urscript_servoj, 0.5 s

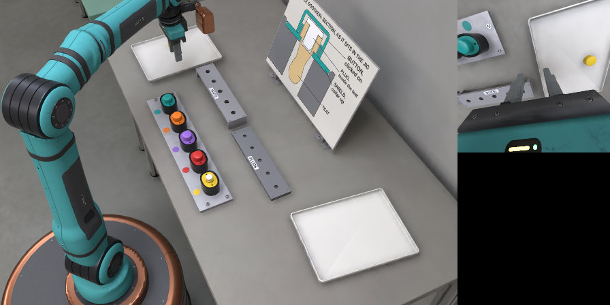R joints -58 0 101 -1 79 42, 372 501 949, 1 -1 -100, -28 96 -1, 40. Camera 407 -778 2003, 6 63 -78, 99 -13 -4
servoj([-1.0181, -0.0071, 1.7695, -0.0094, 1.3793, 0.7403])
rq_move(163)

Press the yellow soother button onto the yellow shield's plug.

servoj([-1.1305, 0.1870, 1.5708, -0.0039, 1.3800, 0.8521])
